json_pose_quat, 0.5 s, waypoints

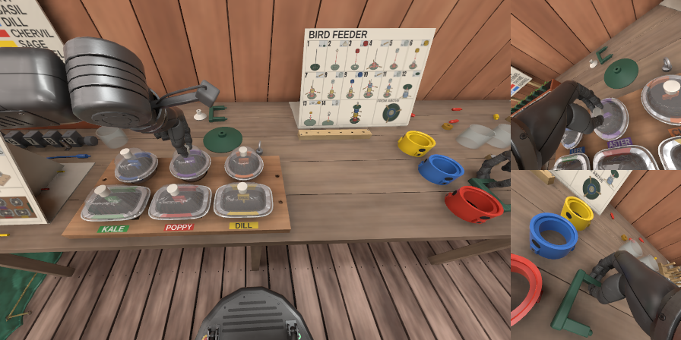R 420 -668 15, 0 0 -100, 100 -4 0, 9, tips 16 36 123, 23 60 125, 7 61 124, -10 42 56, -22 42 51. L 480 148 109, 1 0 -100, -98 -18 -1, 9, tips 15 -34 124, 24 -58 126, 6 -59 125, -10 -43 56, -22 -42 51. Base. Camera 175 -6 394, 63 -3 -77, -4 -100 1
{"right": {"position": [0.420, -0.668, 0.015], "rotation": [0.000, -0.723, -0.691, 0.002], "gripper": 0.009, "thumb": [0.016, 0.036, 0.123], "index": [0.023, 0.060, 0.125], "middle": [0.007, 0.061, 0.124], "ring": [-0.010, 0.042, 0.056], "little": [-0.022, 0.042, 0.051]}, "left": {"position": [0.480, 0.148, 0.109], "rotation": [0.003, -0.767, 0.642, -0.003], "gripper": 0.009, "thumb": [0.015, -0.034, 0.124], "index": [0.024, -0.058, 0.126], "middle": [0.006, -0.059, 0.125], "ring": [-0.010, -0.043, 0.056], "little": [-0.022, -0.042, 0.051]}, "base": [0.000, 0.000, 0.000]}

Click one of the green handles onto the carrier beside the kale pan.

{"right": {"position": [0.421, -0.668, 0.014], "gripper": 0.000, "thumb": [0.018, 0.052, 0.117], "index": [0.022, 0.051, 0.122], "middle": [0.006, 0.053, 0.121], "ring": [-0.011, 0.042, 0.056], "little": [-0.021, 0.042, 0.051]}, "left": {"position": [0.478, 0.151, 0.102], "rotation": [0.002, -0.772, 0.636, -0.014], "gripper": 0.000, "thumb": [0.017, -0.054, 0.117], "index": [0.022, -0.048, 0.122], "middle": [0.006, -0.051, 0.122], "ring": [-0.011, -0.043, 0.056], "little": [-0.021, -0.041, 0.051]}}
